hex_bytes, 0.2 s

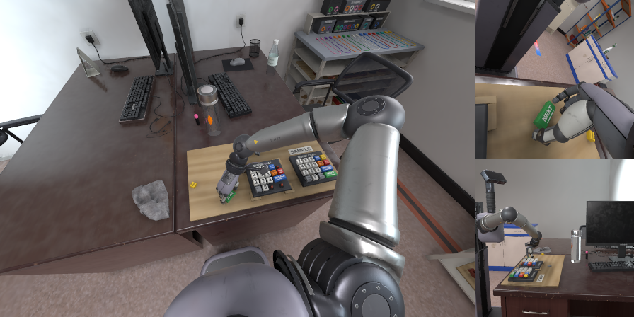R -31 546 219, 0 100 -1, -62 0 -78, 37, tips 13 4 105, 13 71 105, 6 37 62, -8 34 55. Base. Camera 573, 0 82 57, 100 0 0

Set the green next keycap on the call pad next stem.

80080080080080080099880081D8008007DC800800800800800800800800800800
